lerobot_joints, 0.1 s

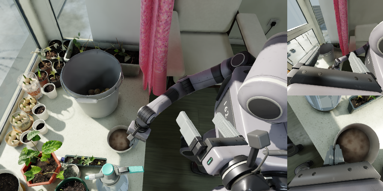R joints 36 14 -51 91 -145 82 -21, 471 -36 47, 25 28 -93, 93 -33 15, 6. L joints 87 39 -11 124 -76 84 4, 296 120 620, 37 -89 -25, -89 -26 -36, 94. Torso joints 238. Camera 422 365 1060, 2 -56 -83, -100 -8 3
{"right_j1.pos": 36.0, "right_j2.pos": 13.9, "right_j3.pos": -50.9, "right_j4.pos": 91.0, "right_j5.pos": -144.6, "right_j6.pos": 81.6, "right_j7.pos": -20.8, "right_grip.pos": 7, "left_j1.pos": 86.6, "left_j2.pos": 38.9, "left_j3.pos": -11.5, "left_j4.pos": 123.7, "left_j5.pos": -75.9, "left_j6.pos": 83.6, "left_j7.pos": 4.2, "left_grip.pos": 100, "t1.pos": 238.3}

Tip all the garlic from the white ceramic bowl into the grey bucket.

{"right_j1.pos": 35.9, "right_j2.pos": 13.9, "right_j3.pos": -50.9, "right_j4.pos": 90.9, "right_j5.pos": -144.6, "right_j6.pos": 81.4, "right_j7.pos": -20.9, "right_grip.pos": 28, "left_j1.pos": 86.6, "left_j2.pos": 38.9, "left_j3.pos": -11.5, "left_j4.pos": 123.7, "left_j5.pos": -75.9, "left_j6.pos": 83.6, "left_j7.pos": 4.2, "left_grip.pos": 100, "t1.pos": 238.3}
